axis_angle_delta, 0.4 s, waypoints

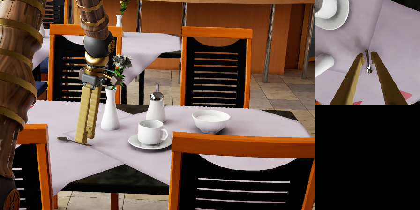R 814 -81 38, 6 15 -99, -93 37 0, 28. Camera -817 -318 666, 95 0 -30, 1 -100 4

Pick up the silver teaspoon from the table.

position: 0.0 0.0 -2.1; rotation: -0.03 -0.06 -1.00 0.2; gripper: 1.5
